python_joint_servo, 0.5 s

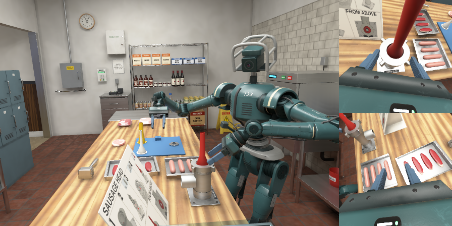R joints 59 43 -39 93 87 -77 155, 560 -164 227, 33 63 -71, 89 -46 0, 51. L joints 59 78 -62 121 -102 40 7, 491 250 183, 62 -46 -64, -60 -80 0, 83. Torso joints 474. Base. Camera 1011 989 567, -40 -89 -21, -91 42 -3
right.servo_j([1.026, 0.750, -0.675, 1.630, 1.514, -1.349, 2.702])
right.gripper.move(0.051)
left.servo_j([1.021, 1.365, -1.085, 2.113, -1.789, 0.702, 0.123])
left.gripper.move(0.083)
torso.move(0.474)
base.move(0.000, 0.000, 0.000)

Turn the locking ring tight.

right.servo_j([1.026, 0.750, -0.676, 1.629, 1.514, -1.349, 2.702])
left.servo_j([1.074, 1.404, -1.047, 2.155, -1.686, 0.940, 0.059])
left.gripper.move(0.021)
